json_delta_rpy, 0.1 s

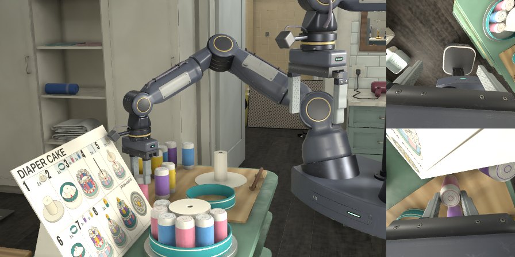R 538 -418 96, 0 0 -100, 28 -96 0, 40. L 415 161 375, 0 0 -100, 0 -100 0, 110. Base. Camera 1102 884 576, -48 -85 -23, -87 50 -2

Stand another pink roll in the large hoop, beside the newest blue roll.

{"right": {"position": {"x": -0.1, "y": 0.4, "z": 5.0}, "grip": 0.30}}
